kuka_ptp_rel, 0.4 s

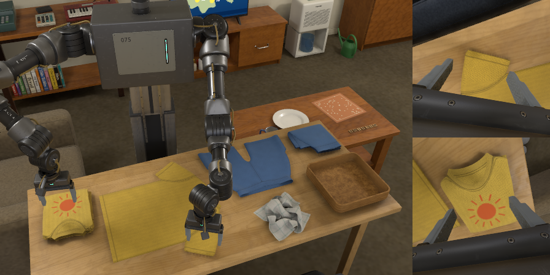R joints 94 46 -132 109 -52 -9 149, 443 -355 922, 0 0 -100, 1 -100 0, 95. L joints 47 -4 -8 39 -46 -85 34, 642 141 861, 0 0 -100, -33 -94 0, 98. Torso joints 868. Base. Camera 1495 19 2037, -76 11 -64, 15 99 0

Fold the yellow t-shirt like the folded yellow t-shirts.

R: PTP_REL {A1 -5.45, A2 -5.03, A3 8.72, A4 -6.84, A5 -4.89, A6 1.20, A7 -2.15}
R: GRIP(82.8)
L: PTP_REL {A1 0.22, A2 0.38, A3 -2.17, A4 -2.31, A5 2.23, A6 2.88, A7 -1.24}
L: GRIP(82.4)
SET_torso({t1 4.1})
